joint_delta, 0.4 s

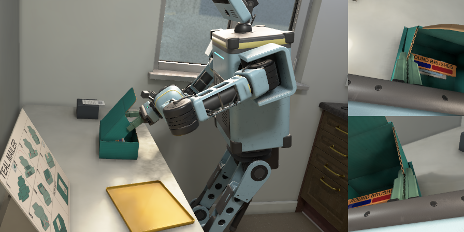R joints 32 34 -63 116 -46 -64 84, 475 -131 120, 98 5 -18, 4 -100 -4, 1. L joints 77 25 -93 120 17 -97 102, 453 75 138, 72 7 -69, 14 -99 4, 1. Torso joints 496. Base. Camera 479 1392 636, -14 -94 -31, -99 10 13

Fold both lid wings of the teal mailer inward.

R500501503502505501504499 L497505501500500507500529 B500500500
